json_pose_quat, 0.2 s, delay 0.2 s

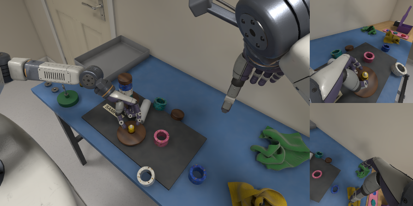R 458 -183 406, 0 0 -100, 100 0 0, 96, tips 15 -12 123, 21 106 124, 4 106 125, -13 107 122, -28 104 102. L 423 102 66, -36 -54 -76, -86 50 5, 22, tips 15 -21 124, 15 -72 125, 7 -44 74, -10 -40 65, -22 -40 59. Camera 119 -219 675, 54 39 -74, 63 -78 5
{"right": {"position": [0.458, -0.183, 0.406], "rotation": [0.000, -0.708, -0.707, 0.000], "gripper": 0.096, "thumb": [0.015, -0.012, 0.123], "index": [0.021, 0.106, 0.124], "middle": [0.004, 0.106, 0.125], "ring": [-0.013, 0.107, 0.122], "little": [-0.028, 0.104, 0.102]}, "left": {"position": [0.423, 0.102, 0.066], "rotation": [0.311, 0.476, -0.808, 0.153], "gripper": 0.022, "thumb": [0.015, -0.021, 0.124], "index": [0.015, -0.072, 0.125], "middle": [0.007, -0.044, 0.074], "ring": [-0.010, -0.040, 0.065], "little": [-0.022, -0.040, 0.059]}}

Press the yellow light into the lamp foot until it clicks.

{"left": {"position": [0.425, 0.111, 0.095], "rotation": [0.223, 0.397, -0.887, 0.080], "little": [-0.021, -0.039, 0.060]}}
